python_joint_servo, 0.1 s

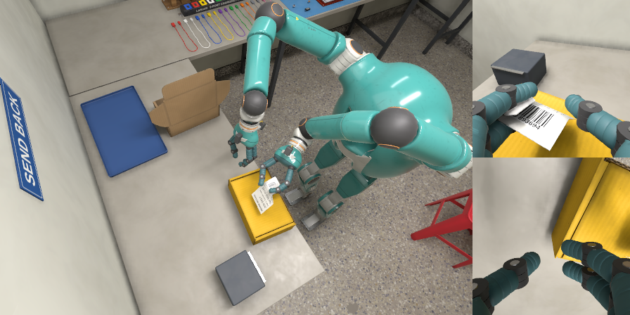R joints 130 61 -104 98 108 -62 -47, 556 -122 145, 22 14 -97, -27 96 7, 20, tips 0 -19 146, 12 18 147, -12 18 147. L joints 148 15 -122 110 -114 89 53, 532 17 165, 87 36 -33, 35 -93 -10, 26, tips 0 22 146, 12 -21 146, -12 -21 147. Torso joints 434. Base. Camera 817 239 956, -27 -40 -88, -87 49 5
right.servo_j([2.275, 1.066, -1.824, 1.706, 1.882, -1.080, -0.813])
right.gripper.move(0.020)
right.move_thumb(0.000, -0.019, 0.146)
right.move_index(0.012, 0.018, 0.147)
right.move_middle(-0.012, 0.018, 0.147)
left.servo_j([2.582, 0.268, -2.134, 1.915, -1.991, 1.546, 0.920])
left.gripper.move(0.026)
left.move_thumb(0.000, 0.022, 0.146)
left.move_index(0.012, -0.021, 0.146)
left.move_middle(-0.012, -0.021, 0.147)
torso.move(0.434)
base.move(0.000, 0.000, 0.000)

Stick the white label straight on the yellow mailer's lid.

right.move_thumb(0.000, -0.020, 0.146)
left.servo_j([2.582, 0.245, -2.156, 1.922, -2.015, 1.555, 0.901])
left.move_index(0.012, -0.021, 0.147)
left.move_middle(-0.012, -0.021, 0.146)
